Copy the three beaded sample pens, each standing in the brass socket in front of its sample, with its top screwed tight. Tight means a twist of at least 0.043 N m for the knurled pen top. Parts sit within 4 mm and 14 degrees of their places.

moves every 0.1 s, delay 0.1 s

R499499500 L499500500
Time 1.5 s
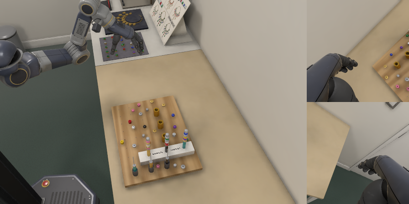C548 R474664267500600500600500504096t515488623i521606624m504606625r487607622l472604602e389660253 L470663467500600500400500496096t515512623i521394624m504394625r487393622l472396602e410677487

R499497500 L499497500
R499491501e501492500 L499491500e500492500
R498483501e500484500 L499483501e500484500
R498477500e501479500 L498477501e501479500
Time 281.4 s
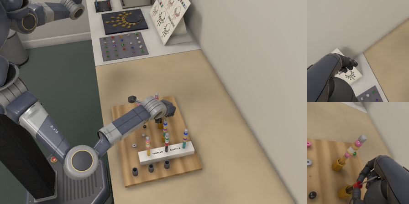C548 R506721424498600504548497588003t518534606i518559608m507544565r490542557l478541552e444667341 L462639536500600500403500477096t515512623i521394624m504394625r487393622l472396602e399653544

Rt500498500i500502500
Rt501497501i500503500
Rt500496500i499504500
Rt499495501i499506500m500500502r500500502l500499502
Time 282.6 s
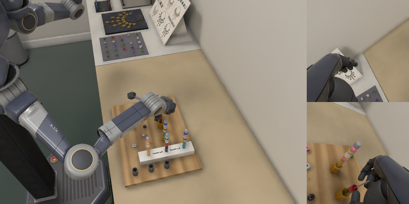C548 R506714424499600504548497588012t517528607i517567608m507543573r490541564l479538557e446664339 L462639536500600500403500477096t515512623i521394624m504394625r487393622l472396602e399653544

R484477499500497500500r500500501l500501501e500490492
R475492499500495500500e494497490
R464507499500493500500l500500501e487507489
R455518499500491501500e480516488
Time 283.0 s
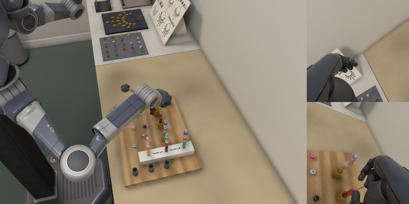C548 R499705424499600504544497590012t517528607i517567608m507543574r490541566l479539559e445660335 L462639536500600500403500477096t515512623i521394624m504394625r487393622l472396602e399653544

R453526499500491501500e478518489
R457531499500492500500e477518491
R467535499500494500500e480519496
R481538499500496500500e485518502
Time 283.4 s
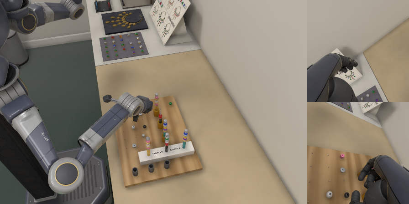C548 R480716423498600504532497595012t517528607i517567608m507543574r490541566l478539559e435667330 L462639536500600500403500477096t515512623i521394624m504394625r487393622l472396602e399653544

R492533499e491514504
R497523500
R499513500
hold
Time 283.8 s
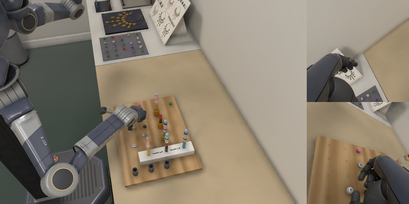C548 R475730423498600504529497596012t517528607i517567608m507543574r490541566l478539559e429674330 L462639536500600500403500477096t515512623i521394624m504394625r487393622l472396602e399653544

hold
hold
R499508499
R499516498500500501500
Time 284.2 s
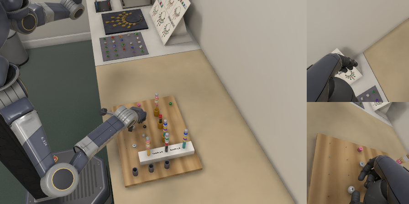C548 R475732423498600504529497596012t517528607i517567608m507543574r490541566l478539559e429674331 L462639536500600500403500477096t515512623i521394624m504394625r487393622l472396602e399653544

R499518499
R499515500
R499508500
hold
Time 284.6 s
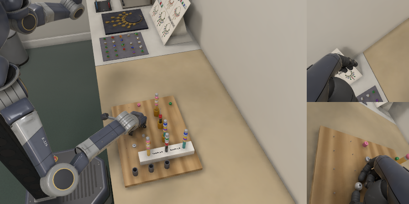C548 R475739423497600504529497596012t517528606i517566608m507543574r490541566l478539559e428677332 L462639536500600500403500477096t515512623i521394624m504394625r487393622l472396602e399653544

Rt500499500
Ri500499500
Rt500503500i501495500
Rt500504500
Ri501495500
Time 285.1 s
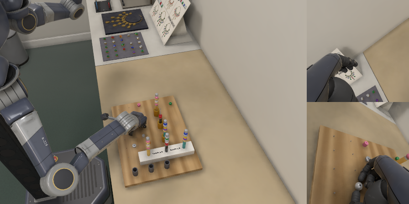C548 R475739423497600504529497596008t517530606i518563608m507543574r490541566l478539559e428678332 L462639536500600500403500477096t515512623i521394624m504394625r487393622l472396602e399653544

Rt500503500i500495500
R499500499i500495500
R499496499t500498500i500499500
R499489499t500500499i500498498m500500499r500500499l501501499
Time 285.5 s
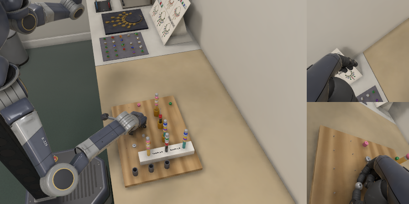C548 R475738423497600504529497596005t517531606i518560608m507543574r490541566l478539559e428677332 L462639536500600500403500477096t515512623i521394624m504394625r487393622l472396602e399653544

R501478499t500502499m500500497r500500497l501501497
R505468499t501504499i501497499e511485495
R514457500m500500497r500500497e520478497
R525449501t500503499i500496499m500500497r500500497l500500498e525475502
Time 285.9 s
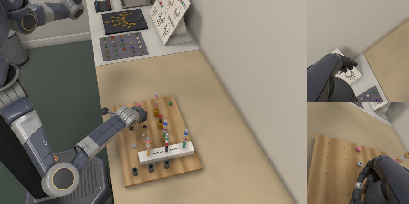C548 R477728423497600504529497596004t518532606i518559607m507544571r490541563l479540557e430674331 L462639536500600500403500477096t515512623i521394624m504394625r487393622l472396602e399653544

R535451502t500503499m500500497l500500498e529474508
R543457502m500500497r500500497l500500498e531474514
R544464501i501496498m500500497r500500497l500501498e529477517
R540471501e524482518
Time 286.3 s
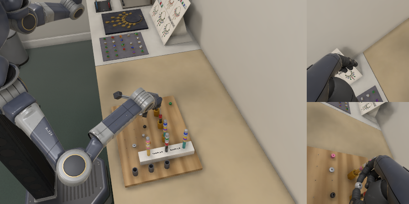C548 R494707424497600504529497596003t518533606i518559608m507544568r490540560l479540554e442662334 L462639536500600500403500477096t515512623i521394624m504394625r487393622l472396602e399653544

R529480500m500500497r500501498l500501498e517487515
R517488500e510491509
R507494499
R501498499t499503498m500501499r499501499
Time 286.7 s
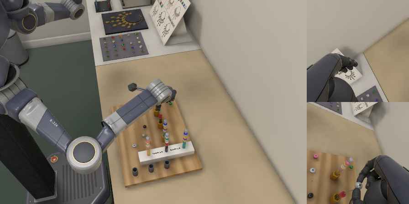C548 R506699425497600504529497596003t518533606i519559608m507544565r490541558l478541552e450656340 L462639536500600500403500477096t515512623i521394624m504394625r487393622l472396602e399653544

hold
hold
hold
hold
hold
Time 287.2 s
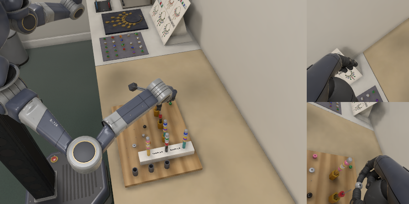C548 R506699425497600504529497596003t518533606i519559608m507545564r490542557l478541552e450656340 L462639536500600500403500477096t515512623i521394624m504394625r487393622l472396602e399653544

hold
R499507499
R498513499
R499513499
R499510500
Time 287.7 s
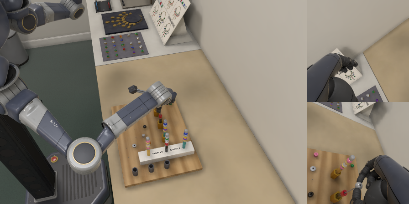C548 R505703424497600504529497596003t517533606i519559608m507545564r490542557l478541552e450657340 L462639536500600500403500477096t515512623i521394624m504394625r487393622l472396602e399653544

R499510500
R499512500
R499519500
R499524499
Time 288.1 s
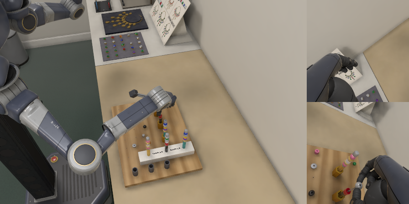C548 R506709425497600504529497596003t517533606i519559608m507545564r490542557l478541552e449660341 L462639536500600500403500477096t515512623i521394624m504394625r487393622l472396602e399653544

R499521499e497508503
R499514499e499504502
R499506500
hold
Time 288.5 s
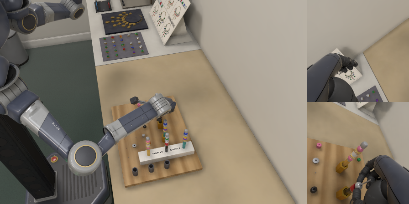C548 R506717424497600504529497596003t517533606i519559608m507545564r490542557l478541552e447664342 L462639536500600500403500477096t515512623i521394624m504394625r487393622l472396602e399653544

hold
R499499499
hold
hold
hold
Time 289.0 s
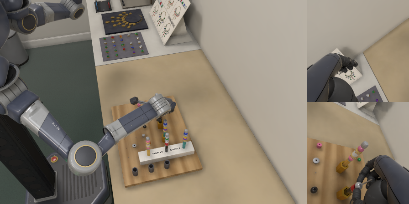C548 R506717424497600504529497596003t517533606i519559608m507545564r490542557l478541552e447664342 L462639536500600500403500477096t515512623i521394624m504394625r487393622l472396602e399653544

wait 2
Rt500501499i500498499
Rt500501500i500499500
Rt500498500i500501500
Rt500497500i500503500
Rt500495501i500504499
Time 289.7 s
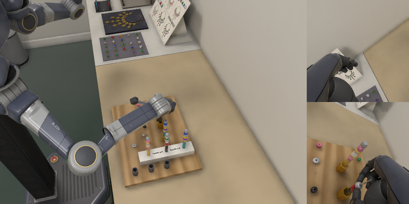C548 R506717424497600504529497596005t518533606i518560608m507545564r490542557l478541552e447664342 L462639536500600500403500477096t515512623i521394624m504394625r487393622l472396602e399653544

Rt499494501i499506500m500499503r500500502l500500502
Rt500497500m500499506
Rm500500506r500498506l501498505
R499496499m500500506r500499505l500499503
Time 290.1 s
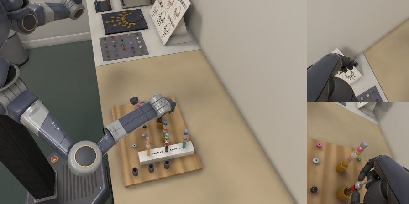C548 R506717424497600504529497596013t517527607i518566608m507544567r490542559l478541553e447664342 L462639536500600500403500477096t515512623i521394624m504394625r487393622l472396602e399653544

R499491499m500500505r500500504l500500503
R499482500r500500502l500500502
R498471500r500500502
R495463503501504499500e504482493
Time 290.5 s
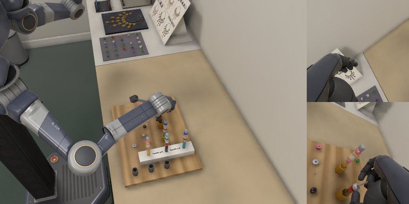C548 R506712425497600504529497596013t517527606i517567608m507544574r490541564l478540558e448661341 L462639536500600500403500477096t515512623i521394624m504394625r487393622l472396602e399653544

R489459508501509500500l501500501e504478491
R482467513500515500500l501500501
R475483519499522500500
R470502524500527500500r500499501
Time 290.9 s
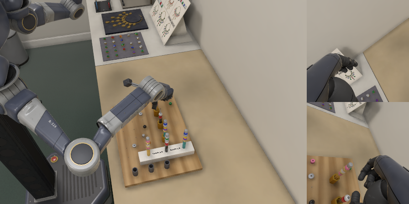C548 R501697428498600504542497591013t517527606i517567608m507544574r490541565l479539559e449654338 L462639536500600500403500477096t515512623i521394624m504394625r487393622l472396602e399653544

R468519526500529500500
R468530525501528500500
R475542520501523500500
R482551515500517500500
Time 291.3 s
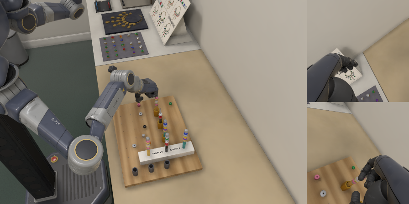C548 R488704439500600504575497566013t517527606i517567608m507544574r490540566l479539559e450658342 L462639536500600500403500477096t515512623i521394624m504394625r487393622l472396602e399653544

R489552508500510500500e490531516
R495545502500504499500e489522508
R499532499e492515504
R499519499e495508502
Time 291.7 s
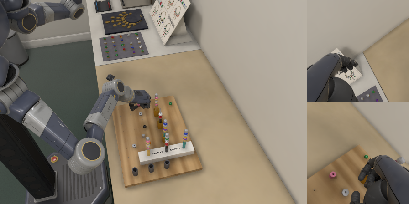C548 R482726443501600505585497553013t517527606i517567608m507544574r490540566l479539559e446672348 L462639536500600500403500477096t515512623i521394624m504394625r487393622l472396602e399653544

hold
R499501499
hold
hold
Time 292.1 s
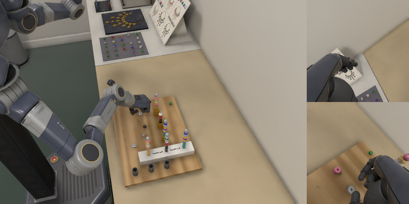C548 R482731443501600504585497553013t517527606i517567608m507544574r490540566l479539559e444674349 L462639536500600500403500477096t515512623i521394624m504394625r487393622l472396602e399653544

R500503499
R500508499500501500500
R499513499
R499516499
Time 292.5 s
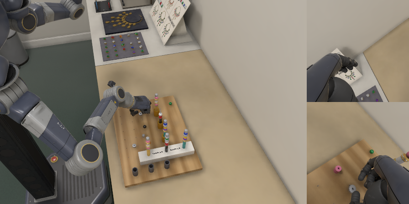C548 R483734443501600504585497552013t517527606i517567608m507544574r490540566l479539559e444675349 L462639536500600500403500477096t515512623i521394624m504394625r487393622l472396602e399653544

R499513499501500500500
R499508499
R499504499
hold
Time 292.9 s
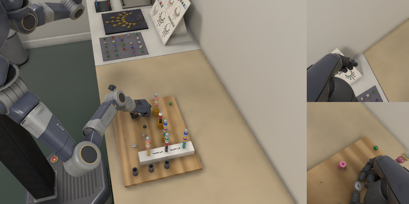C548 R482739443501600505585496552013t517527606i517567608m507544574r490540566l479539559e441678350 L462639536500600500403500477096t515512623i521394624m504394625r487393622l472396602e399653544

hold
Rt500499501
Rt500501501i500498500
Rt500504501i501495500
